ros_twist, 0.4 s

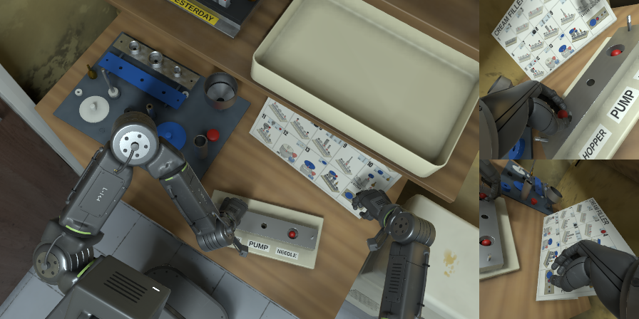R 601 -261 172, 0 1 -100, 51 86 0, 8, tips 12 29 104, 20 50 105, 5 50 105, -8 34 56, -18 32 50. L 411 -13 69, -1 0 -100, -99 -13 0, 13, tips 12 -25 104, 20 -50 105, 5 -52 105, -8 -36 47, -18 -35 43. Base. Camera 182 -125 1251, 29 17 -94, 60 -79 5

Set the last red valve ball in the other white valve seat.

right_twist: {linear: {x: 0.000, y: 0.000, z: 0.000}, angular: {x: 0.00, y: 0.00, z: 0.00}}
right_gripper: {position: 0.008}
right_thumb: {thumb_x: 0.000, thumb_y: 0.000, thumb_z: 0.000}
right_index: {index_x: 0.000, index_y: 0.000, index_z: 0.000}
right_middle: {middle_x: 0.000, middle_y: 0.000, middle_z: 0.000}
right_ring: {ring_x: 0.000, ring_y: 0.000, ring_z: 0.000}
right_little: {little_x: 0.000, little_y: 0.000, little_z: 0.000}
left_twist: {linear: {x: 0.000, y: -0.001, z: 0.004}, angular: {x: 0.00, y: 0.00, z: 0.00}}
left_gripper: {position: 0.014}
left_thumb: {thumb_x: 0.000, thumb_y: 0.019, thumb_z: 0.003}
left_index: {index_x: 0.001, index_y: -0.008, index_z: 0.001}
left_middle: {middle_x: 0.000, middle_y: -0.013, middle_z: 0.004}
left_ring: {ring_x: 0.000, ring_y: 0.000, ring_z: 0.000}
left_little: {little_x: 0.000, little_y: 0.000, little_z: 0.000}
cmd_vel: {linear: {x: 0.000, y: 0.000}, angular: {z: 0.000}}
